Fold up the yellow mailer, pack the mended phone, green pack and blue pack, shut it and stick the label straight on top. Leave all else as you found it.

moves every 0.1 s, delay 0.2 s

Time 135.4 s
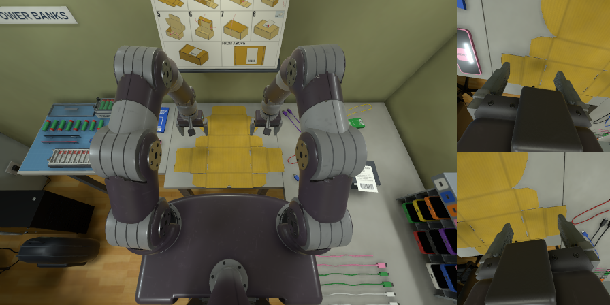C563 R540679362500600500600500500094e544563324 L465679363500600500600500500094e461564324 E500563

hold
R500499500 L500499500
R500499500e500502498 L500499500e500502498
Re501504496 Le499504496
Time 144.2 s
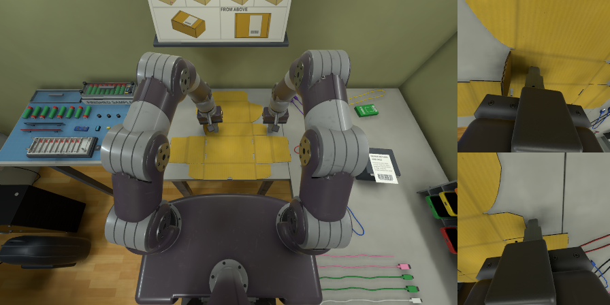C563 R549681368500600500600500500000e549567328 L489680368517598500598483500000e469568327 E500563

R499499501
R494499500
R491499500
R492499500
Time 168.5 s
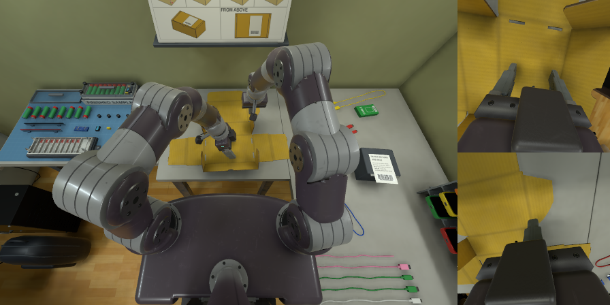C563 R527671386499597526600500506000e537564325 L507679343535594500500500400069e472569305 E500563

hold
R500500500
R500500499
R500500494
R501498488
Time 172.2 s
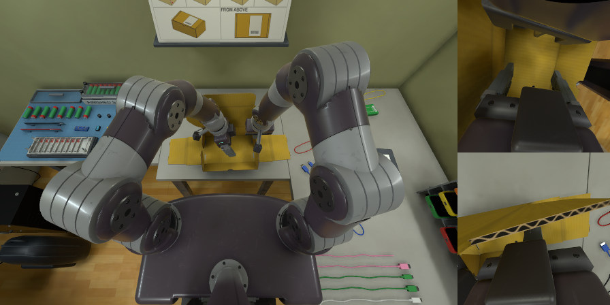C563 R529665352499596527600500502000e538548304 L506666342534594502503501400080e470559300 E500563

L452488476499500519500
L454503474498500516500
L459515474498500512500
L473523477499500507500
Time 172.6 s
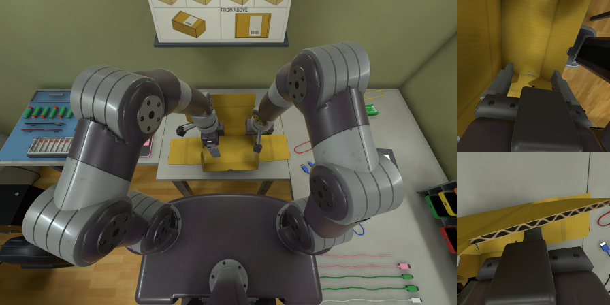C563 R529665352499596527600500502000e538549305 L489656334511599501503501400080e466547291 E500563

L488523484
L496516496
L499506508
L499499515
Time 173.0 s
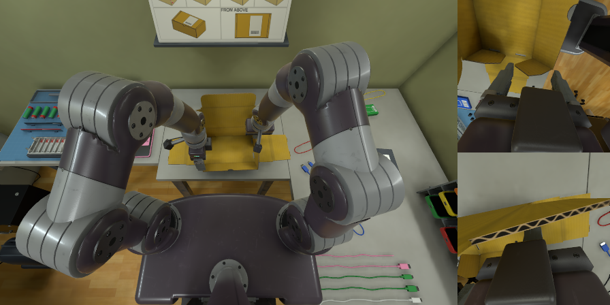C563 R529665352499596527600500502000e538548304 L477665324500600500503500400080e465549290 E500563

L499496518
L500495520
L500497523
L499501525
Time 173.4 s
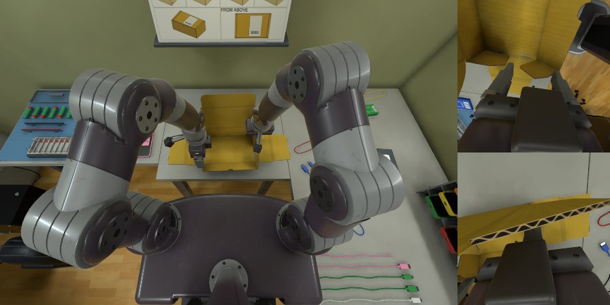C563 R529665352499596527600500502000e538549304 L477664330500600500503500400080e465550294 E500563

L499505525
L499509521
L499510515
L499510507
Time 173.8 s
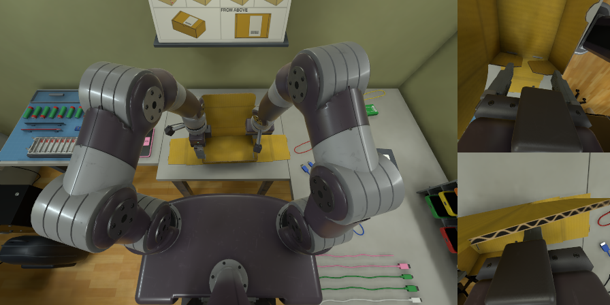C563 R529665352499596527600500502000e538549305 L476663340500600499503499400080e465552300 E500563

hold
L500508502
hold
hold
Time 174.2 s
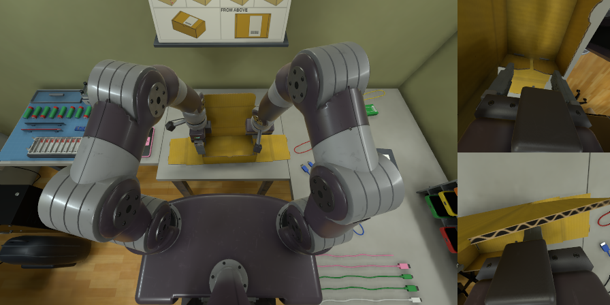C563 R529665352499596527600500502000e538549305 L476664342500600498503498400079e465553301 E500563

L500507504
L499507507
L499509511
L499511513
L500514513
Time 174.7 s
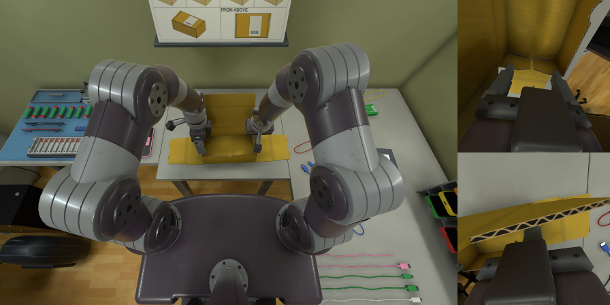C563 R529665352499596527600500502000e538549305 L476664343500600499503499400078e465553302 E500563

L500516512
L500519511
R500501503499500500500 L500501503499500500500
L500501503500500500500
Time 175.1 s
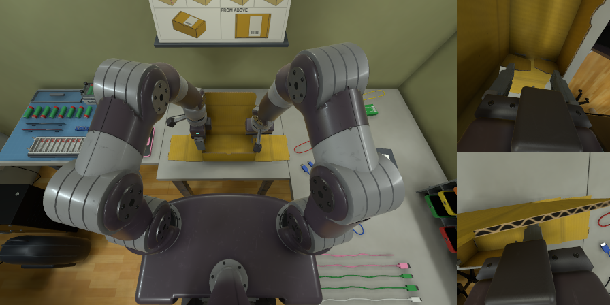C563 R529665353499596528600500503000e538549306 L476664348500600499502499400077e465555306 E500563

L500503504501499500497
hold
hold
L500503500501500500500
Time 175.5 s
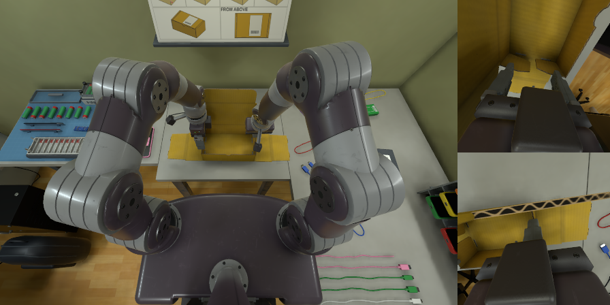C563 R529665352499596528600500502000e538548304 L476663347500600498502498400079e465554303 E500563

hold
L500504499
L500506499
R501500500499500500500 L500508499
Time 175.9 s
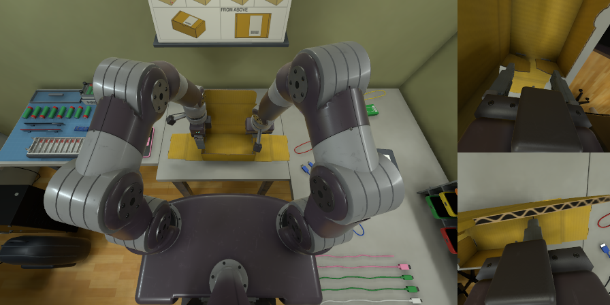C563 R529665352499596527600500502000e538548304 L476663347500600499502499400077e465554303 E500563

R504491499495502500500 L500509498
R510483498491504499500
R524484492488503500500
R537488486488501500500
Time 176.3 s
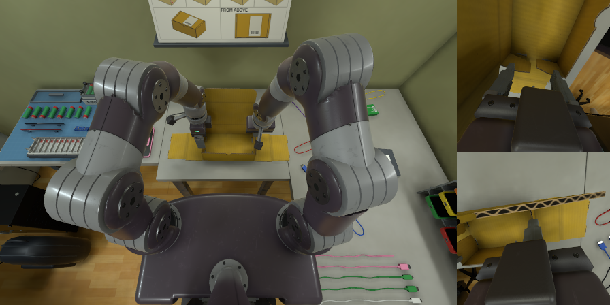C563 R530662352500597523600500500000e538547305 L476664348500600499502499400076e465554304 E500563

R541494484489500500500
R538498486493499500500
R526503492505499500500
R514506497518500499500
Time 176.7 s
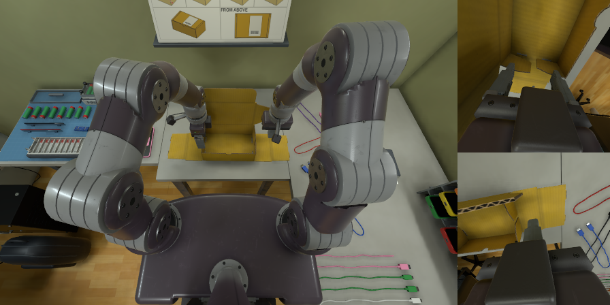C563 R547658346500600507600500499000e548542305 L476664348500600500502500400076e465554303 E500563

R505506501526500499500
R501506503529500499500
R504506504530500500500
R510506503528500499500
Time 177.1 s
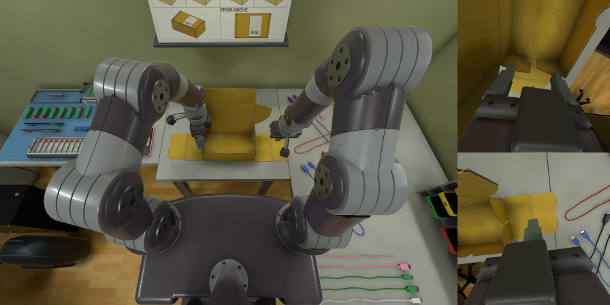C563 R550660346500594534600500500000e550541302 L476664348500600500502500400076e465554304 E500563

R520509503517501500500
R531514504
R540518506501501500500
R541521506
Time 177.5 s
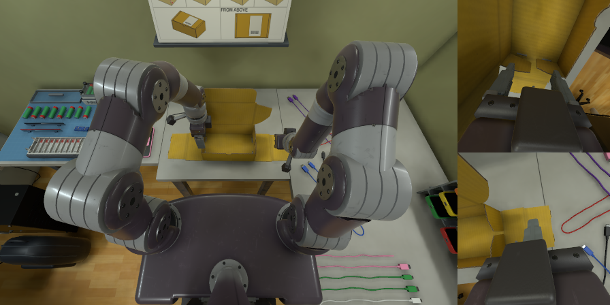C563 R559665348501579561600500499000e557550307 L476664348500600500502500400076e465554304 E500563

R529526503500501499500
R515528501
R505522500
R501514500
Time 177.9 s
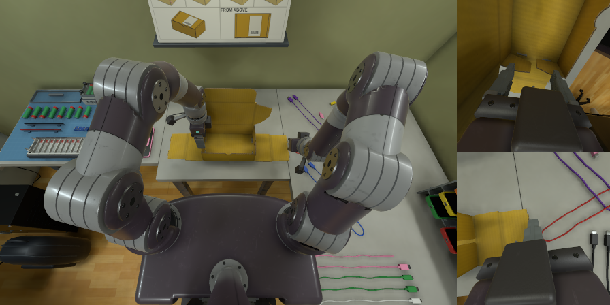C563 R570674349501579561600500498000e568557311 L476664348500600500502500400076e465554303 E500563

R499508500
R499506499
hold
hold
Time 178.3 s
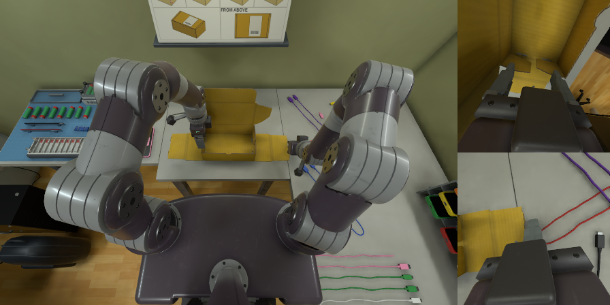C563 R572679350502578562600499498000e571565315 L476664348500600500502500400076e465554304 E500563

R499504499
R498502499
R495502500
R490502501
R488502501
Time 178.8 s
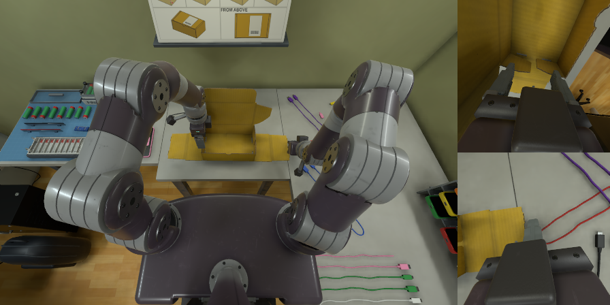C563 R571679350502578562600499497000e570564315 L476664348500600499502499400076e465554304 E500563

R488502502
R491502502
R494501502500499502500
R496496502500499504500
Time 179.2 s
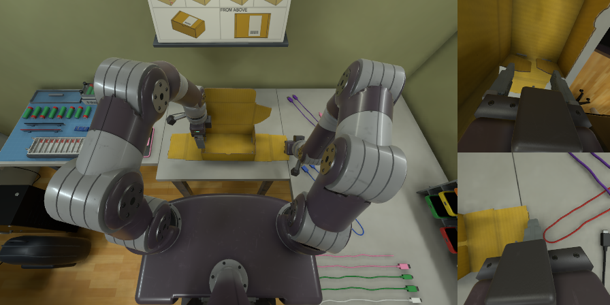C563 R568679350503579561600499497000e567564316 L476664348500600499502499400076e465554304 E500563

R496490501500499506500
R493482500500500511500
R490477500501500517500
R486478500501500525500
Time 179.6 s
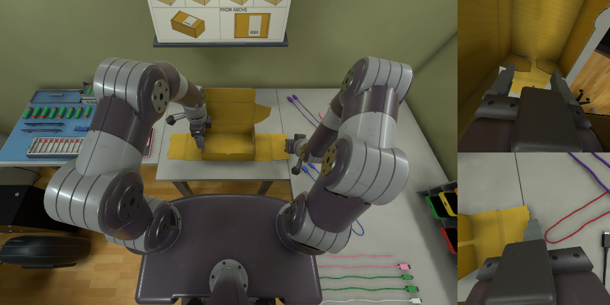C563 R567675350496579561600508497000e569560312 L476664348500600499502499400076e465554303 E500563

R482481500501499531500
R478490500501499531500
R475498499500499526500
R474498501500499515500
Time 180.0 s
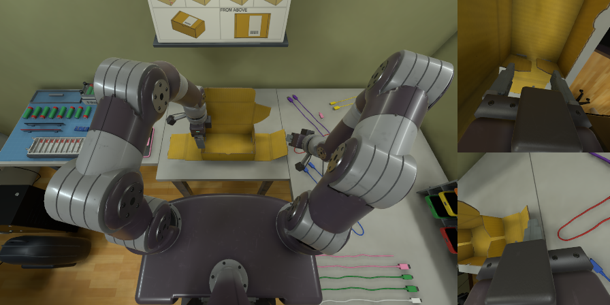C563 R561667351466570562589546498000e578558310 L476664348500600500502500400076e465554304 E500563

R475493501
R478487500500500501500
R482485500
R490490500
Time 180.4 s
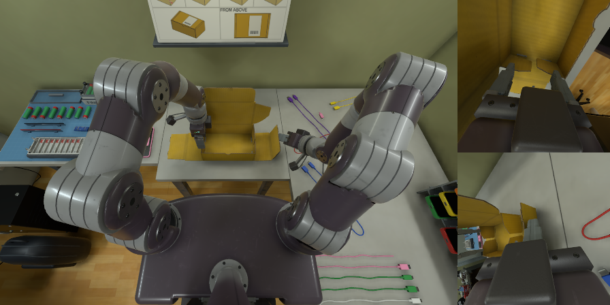C563 R551664351457565562582557498000e575558312 L476664348500600500502500400076e465554304 E500563

R496496500
hold
hold
R488497500500500500540
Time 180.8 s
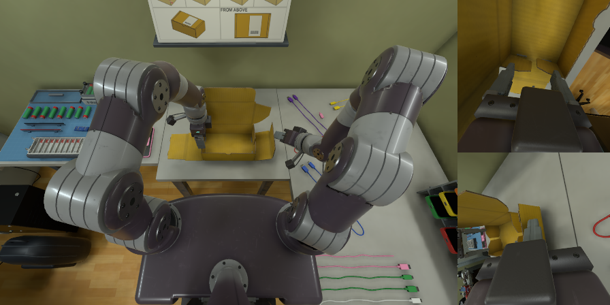C563 R549662351457565562582557498000e573555311 L476664348500600500502500400076e465554304 E500563

R476495501500500500540
R467497501500500500540
R463500501500499499517
R464504501500499492500
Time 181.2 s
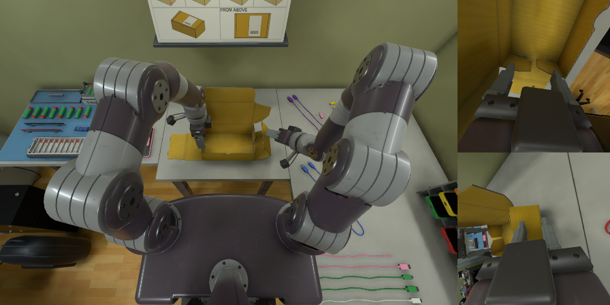C563 R541661351457565563582557497042e566554312 L476664348500600500502500400076e465554304 E500563

R469507501500500483500
R473506501499500478500
R476504500499500478500
R485510500499500481500
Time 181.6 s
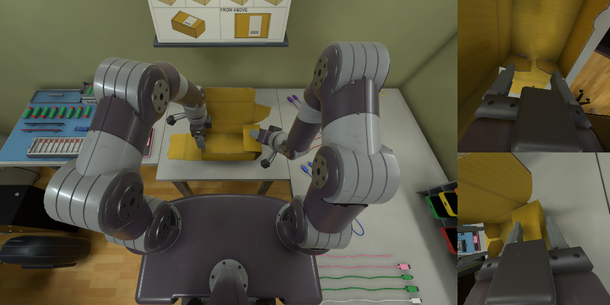C563 R528663351471573562592538498050e545552311 L476664348500600500502500400076e465554304 E500563

R496519500499500483500
R504522500499500484500
R507521500499500482500
R507517500499500476500
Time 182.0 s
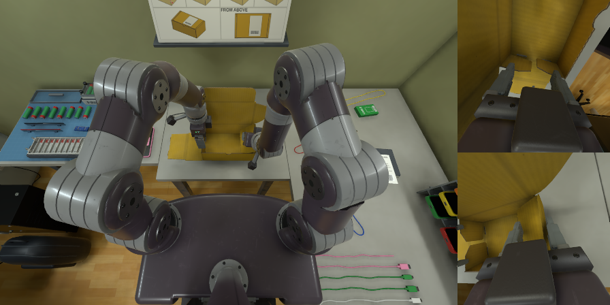C563 R525670351492578562599513498050e532555311 L476664348500600500502500400076e465554303 E500563

R506512500499500473500
R503506499499500481500
hold
hold
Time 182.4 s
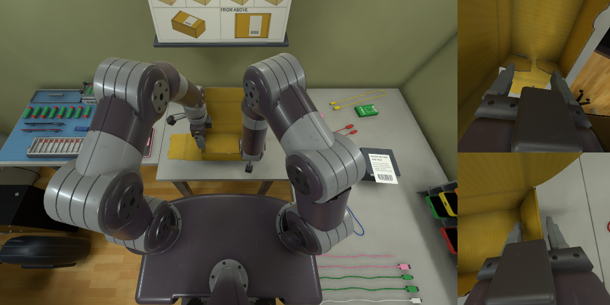C563 R528675351515578561598482498050e522560313 L476664348500600500502500400076e465554303 E500563

hold
R505499500500500498460
R508499499500500496460
R508499500501501497460 L498509497
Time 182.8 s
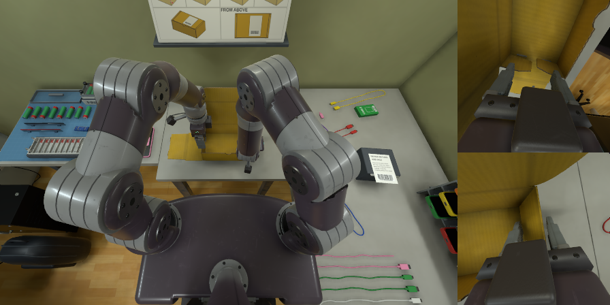C563 R528675351518577561598478499041e520561313 L476663348501600500502500400076e465554303 E500563

hold
R500501502501501500500
R501503502501501502500
hold
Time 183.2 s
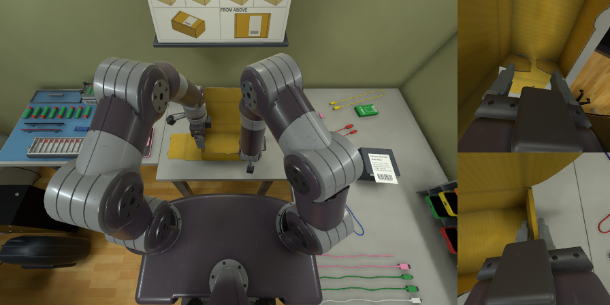C563 R530674351516578561598480499020e521560313 L476664348500600500502500400076e465554304 E500563

R501502501
hold
R501502501501501496500
hold
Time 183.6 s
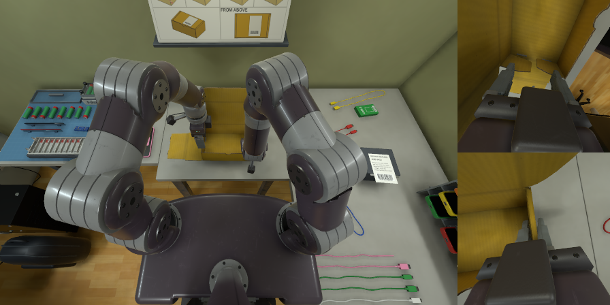C563 R529675351513578561599484499018e523560313 L476664348500600500502500400076e465554304 E500563

hold
R501506501501502497508
R501509501501502498500
R501509501500501498508
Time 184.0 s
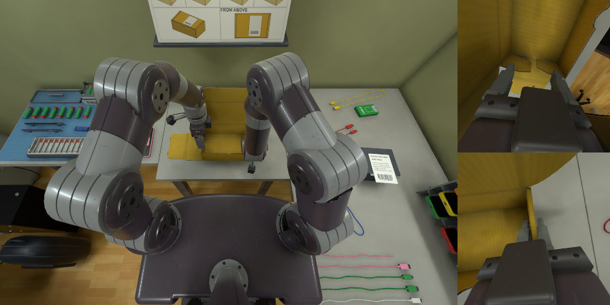C563 R529675351512579561599485499017e523560313 L476664348500600500502500400076e465554304 E500563

R501508501500501498508
hold
hold
hold
